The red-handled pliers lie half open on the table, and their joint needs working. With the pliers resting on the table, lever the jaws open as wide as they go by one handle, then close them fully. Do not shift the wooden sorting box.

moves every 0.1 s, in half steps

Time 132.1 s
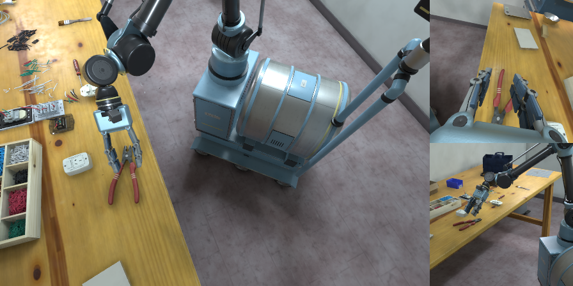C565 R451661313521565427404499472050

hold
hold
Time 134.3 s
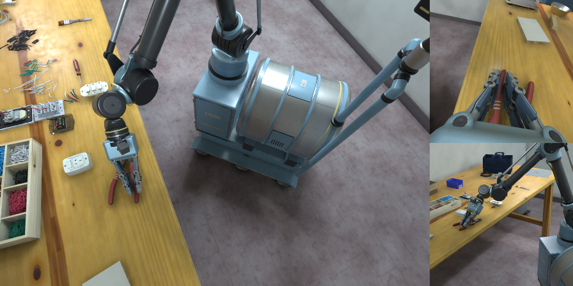C565 R452680300521565427404500472015

hold
hold
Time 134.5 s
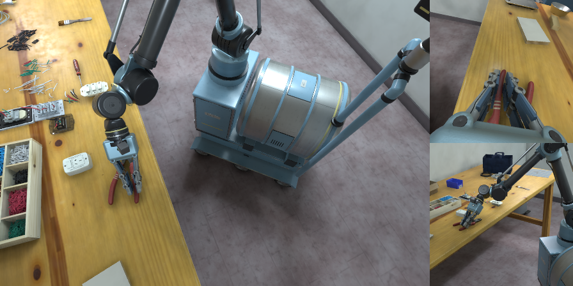C565 R453680300521565427404500472015

hold
hold
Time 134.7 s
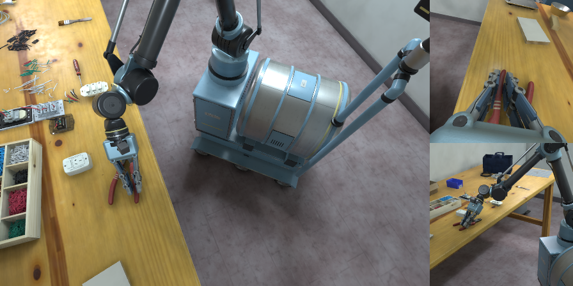C565 R453680300521565427404500472015

R506498500500496500500
R511498503500490500500
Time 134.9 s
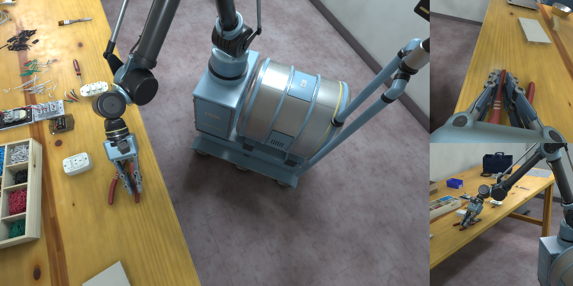C565 R453680301523565428405500470015

R516498506500484500500
R519498509500478500500
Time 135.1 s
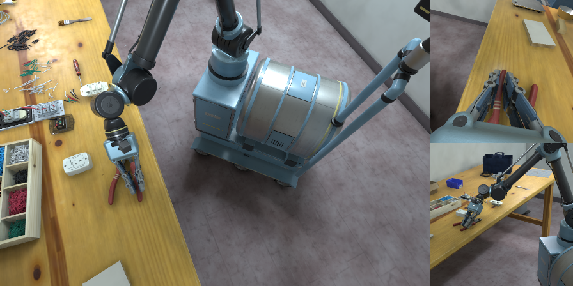C565 R455680301527565429407500464015

R522498511500474500500
R524498512500474500500
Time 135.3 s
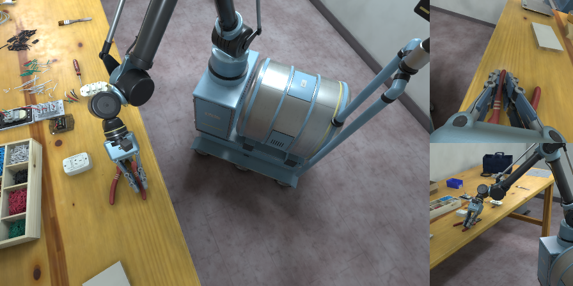C565 R457680303534565432411500455015

R524500514500472500500
R523498515500472500500
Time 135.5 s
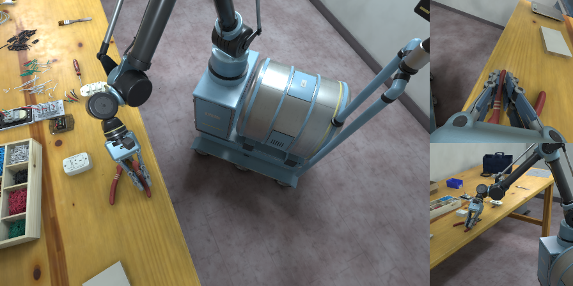C565 R459680304541565436416499446015

R518498512502478499500
R513500509502484499500
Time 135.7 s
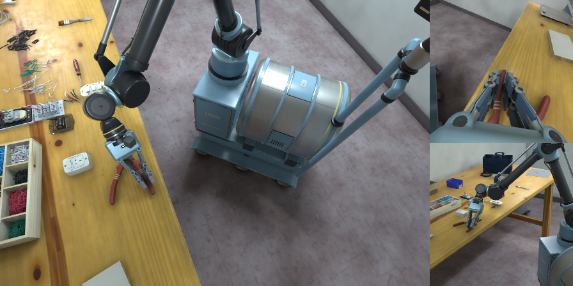C565 R461680306545566440420500440015

R510500506500488500500
R507498504500492500500
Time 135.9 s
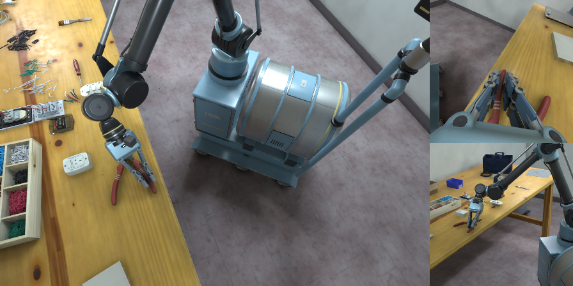C565 R462680306548565441423500437015

hold
hold
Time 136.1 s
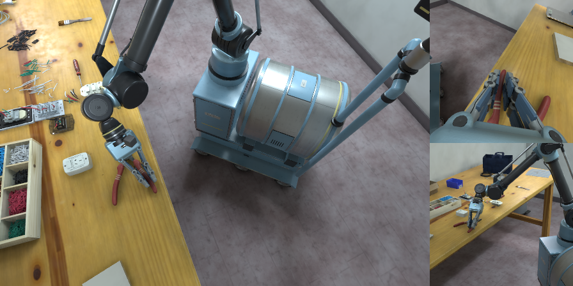C565 R462680306548566442423500436015

R502500499
hold
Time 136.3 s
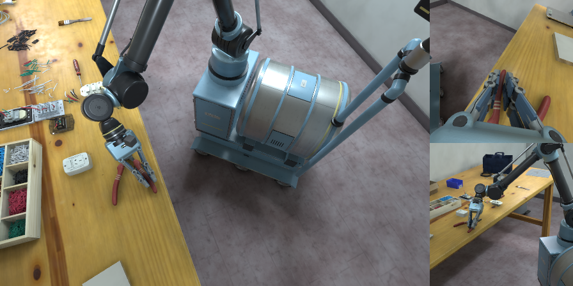C565 R462680307548566442423500436015

hold
hold
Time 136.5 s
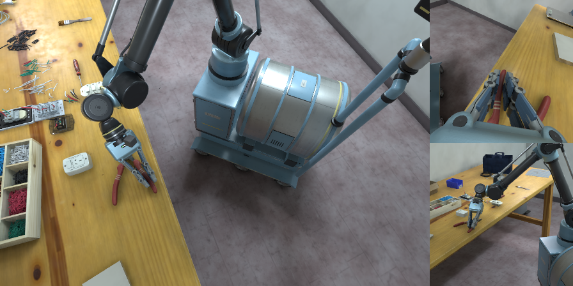C565 R462680307548566442423500436015

R499498496500506500500
R494498493500510500500
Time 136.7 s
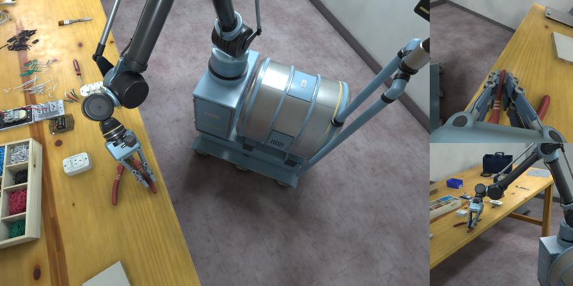C565 R462680306547565441422500438015

R491500488500516500500
R486500487500520500500
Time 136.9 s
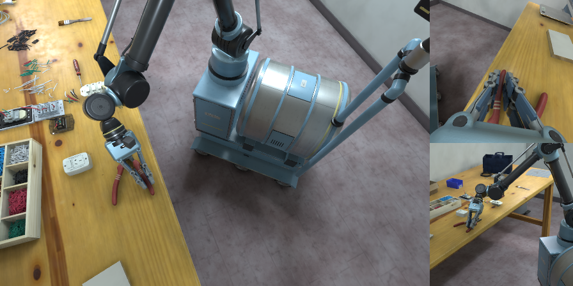C565 R460680305543565438418500443015

R484498486500524500500
R481498484500526500500
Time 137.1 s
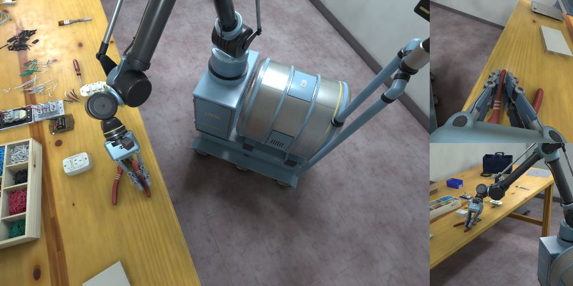C565 R458680303538565434413500450015

R481498484500528500500
R479498485501526502500
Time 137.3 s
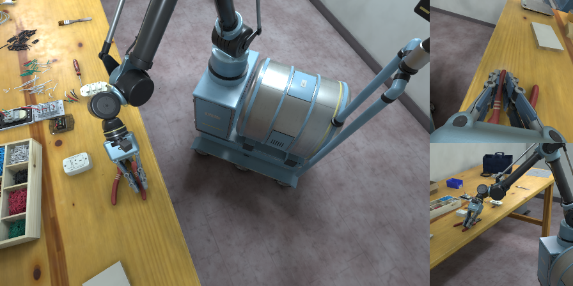C565 R456680302531565431409501459015

R480498487501526502500
R480498489498526501500
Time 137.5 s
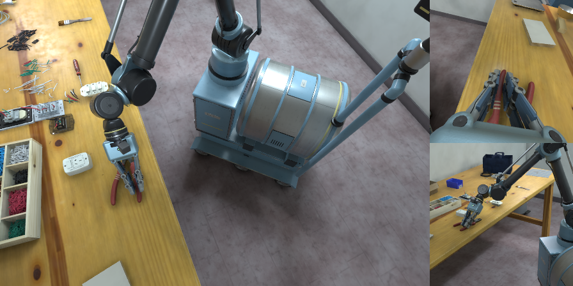C565 R454680300524566429405500468015

R479500491498526501500
R477500492500526500500
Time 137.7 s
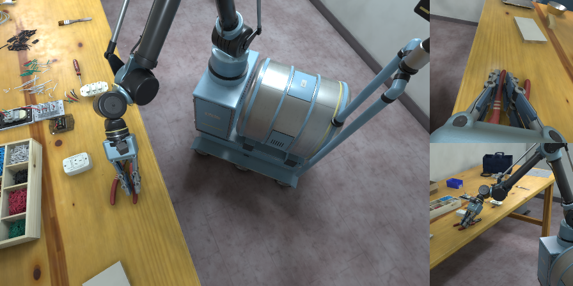C565 R451680300517565426403500477015

R477498492501528502500
R478498494501526502500
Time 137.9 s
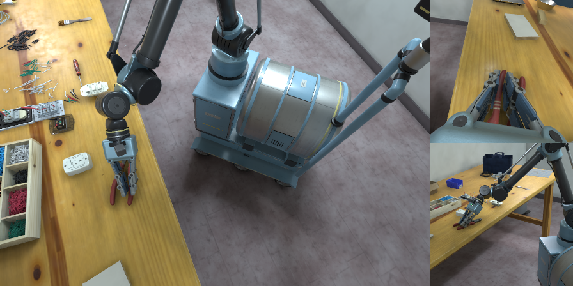C565 R448680299510565425401500487015

R484498496500520500500
R489498497500516500500
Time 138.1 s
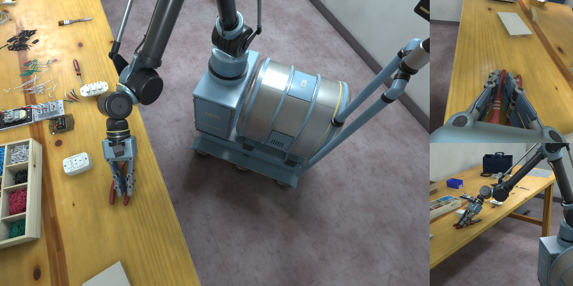C565 R447680299506565425400500492015

R493500498500510500500
R496500499500506500500
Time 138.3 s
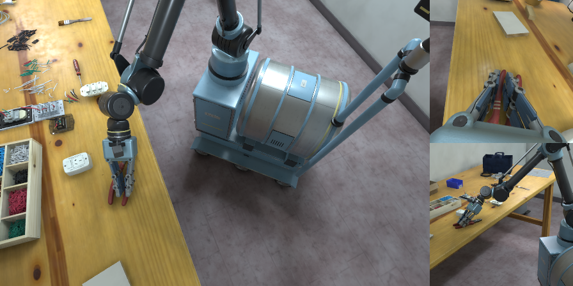C565 R446680298502565424400500497015

hold
R499500498501502502500
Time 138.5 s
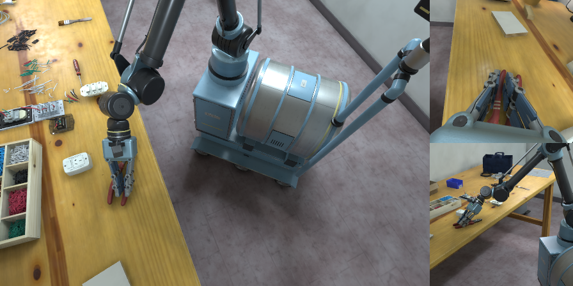C565 R445680298502565424400500498015

hold
hold
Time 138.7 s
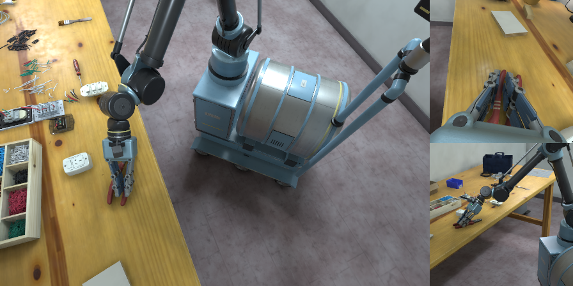C565 R445680298501565424400500499015

R502500499
hold
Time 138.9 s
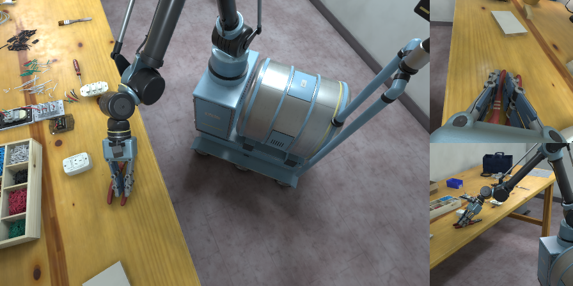C565 R445680298501565424400500499015

hold
hold
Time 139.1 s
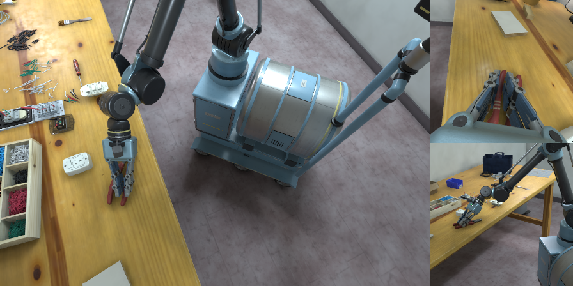C565 R445680298501565424400500499015

R502500499500500500513
hold
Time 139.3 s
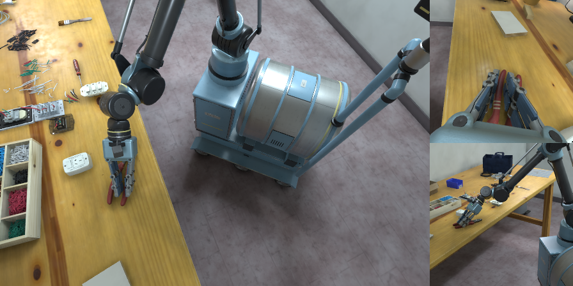C565 R445680298501565424400500499026

hold
hold
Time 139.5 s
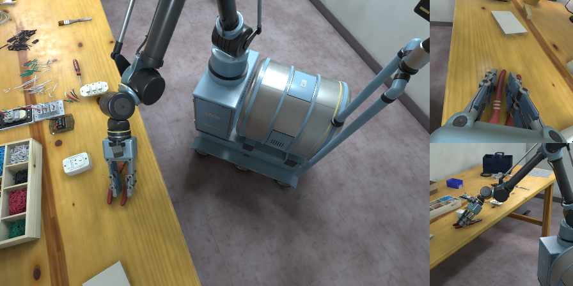C565 R445681298501565424400500499028

R502494499
R502486499
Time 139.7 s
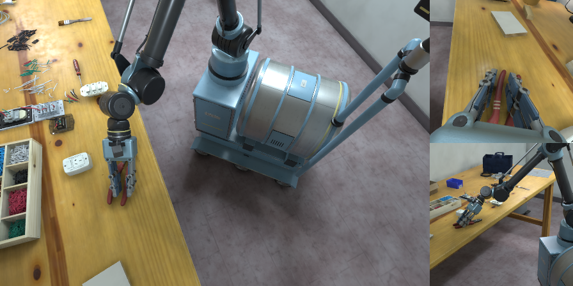C565 R445680298501565424400500499028

R502474501
R503460505
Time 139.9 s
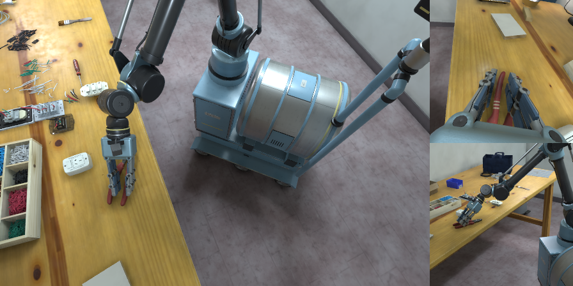C565 R445678299501565424400500499028

R504442514
R505426526
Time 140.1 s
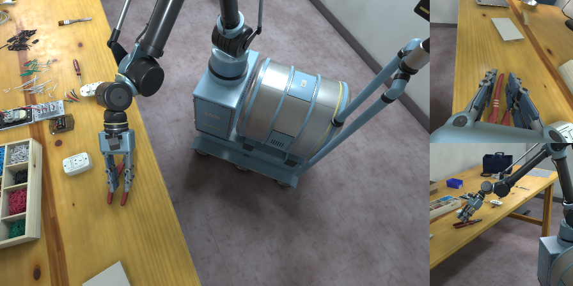C565 R446672300501565424400500499028

R506418538500500500540
R509420549500500500540
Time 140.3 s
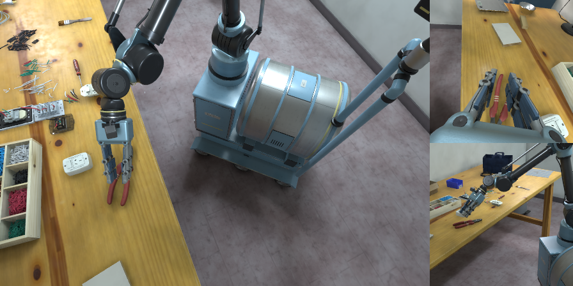C565 R446661305501566425400500498033

R510430551500500500540
R509444547498500501540
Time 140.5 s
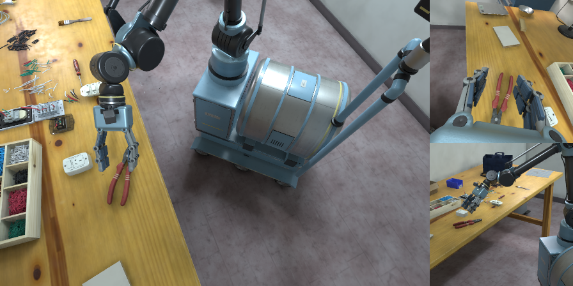C565 R447654311501566425400500498068

R508458537498500501540
R508472529500500500540
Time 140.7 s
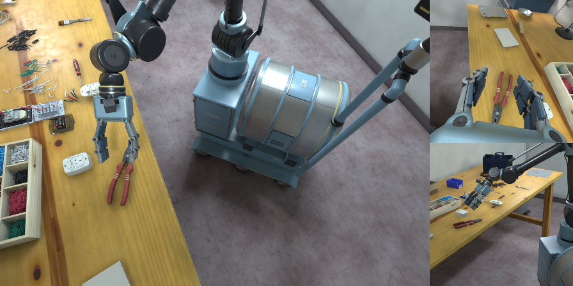C565 R447650315501565424400500498068

R505484517500500500540
R502494508500500500540
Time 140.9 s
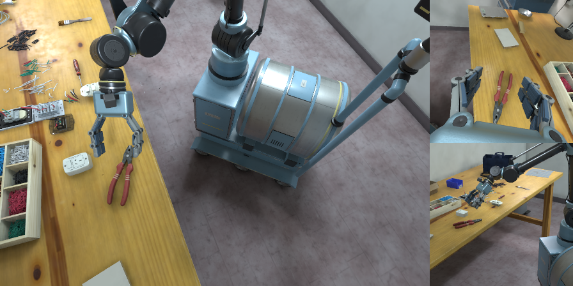C565 R448649316501565424400500498089

R502498501500500500531
hold
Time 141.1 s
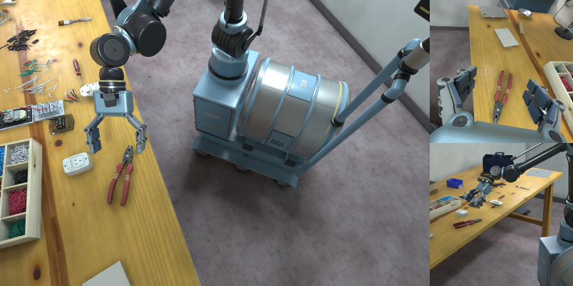C565 R448649317501565424400500498108

hold
hold
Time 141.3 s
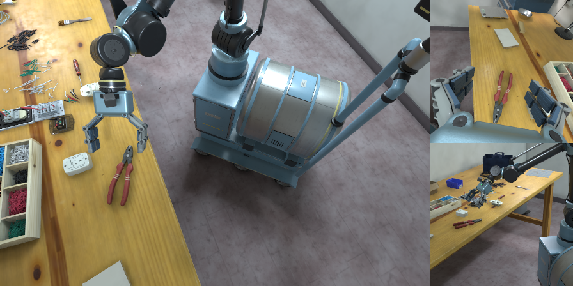C565 R448649317501565424400500498119

hold
hold
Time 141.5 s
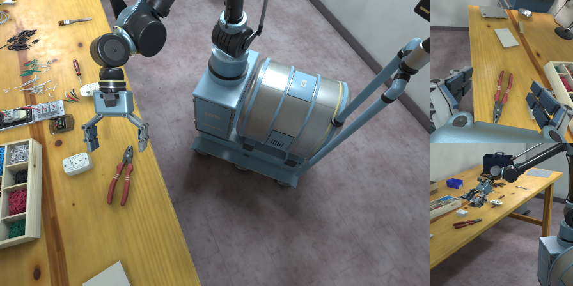C565 R448649317501565424400500498119

hold
hold
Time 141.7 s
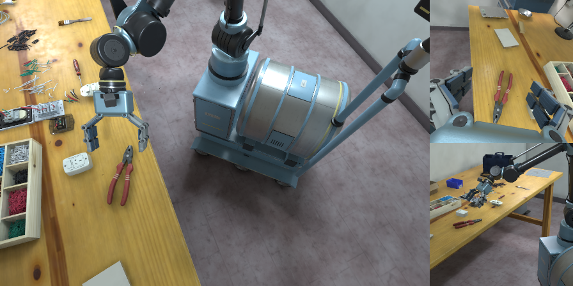C565 R448649317501565424400500498119

hold
hold
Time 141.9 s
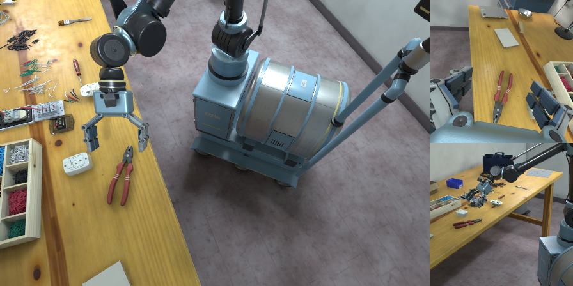C565 R448649317501565424400500498119

hold
hold
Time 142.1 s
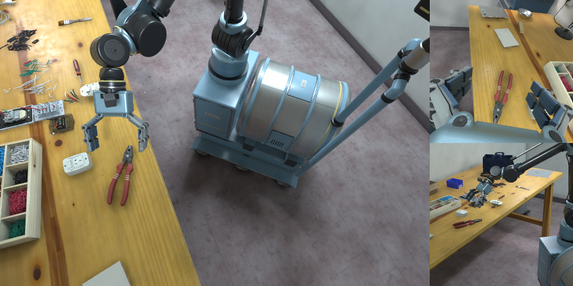C565 R448649317501565424400500498119

done
